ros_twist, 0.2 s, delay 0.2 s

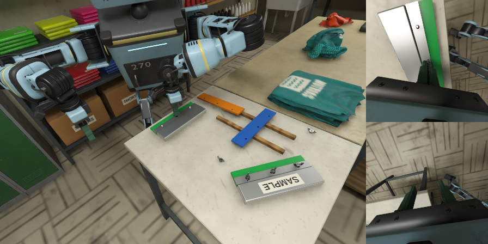R 471 -279 123, 1 0 -100, -86 -51 -1, 55. L 368 58 43, 0 0 -100, -100 -7 0, 2. Base. Camera 1019 5 566, -74 9 -67, 21 97 -11

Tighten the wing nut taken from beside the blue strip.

right_twist: {linear: {x: 0.000, y: 0.000, z: 0.000}, angular: {x: 0.00, y: 0.00, z: 0.00}}
right_gripper: {position: 0.055}
left_twist: {linear: {x: -0.001, y: 0.000, z: -0.002}, angular: {x: 0.02, y: -0.04, z: -2.22}}
left_gripper: {position: 0.000}
cmd_vel: {linear: {x: 0.000, y: 0.000}, angular: {z: 0.00}}
